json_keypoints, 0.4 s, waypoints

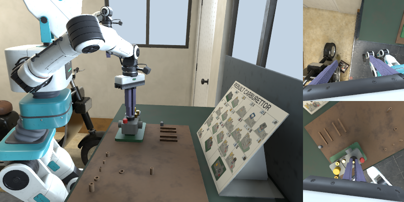R 406 -171 124, 0 0 -100, -82 -57 0, 9. L 337 414 318, 0 0 -100, 0 -100 0, 128. Base. Camera 293 -1062 455, 21 93 -29, 98 -22 2
{"right": {"points": [406.0, -171.5, 243.8, 418.1, -162.9, 123.8, 394.5, -179.5, 123.7]}, "left": {"points": [336.6, 413.6, 437.6, 336.6, 339.6, 317.6, 336.6, 487.6, 317.6]}, "base": [0.0, 0.0, 0.000]}

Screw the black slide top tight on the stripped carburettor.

{"right": {"points": [405.9, -171.4, 244.7, 428.2, -172.9, 124.8, 384.5, -169.5, 124.7]}, "left": {"points": [336.5, 413.5, 437.8, 336.6, 339.4, 317.9, 336.5, 487.4, 317.8]}}
